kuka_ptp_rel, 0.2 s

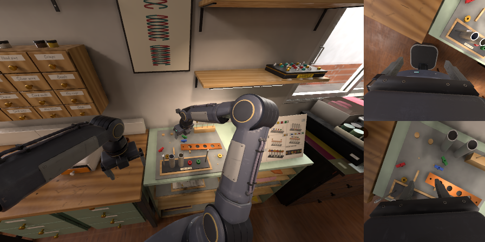R joints 15 24 9 97 -26 40 -2, 533 -299 173, 33 5 -94, 13 -99 -1, 54. L joints -39 23 -1 97 -16 74 44, 377 20 275, 0 0 -100, 0 -100 0, 110. Torso joints 533. Base. Camera 48 -42 738, 68 -37 -63, -48 -88 0

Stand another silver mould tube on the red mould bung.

R: PTP_REL {A1 -3.32, A2 6.98, A3 -4.67, A4 -10.85, A5 -1.33, A6 2.69, A7 10.32}
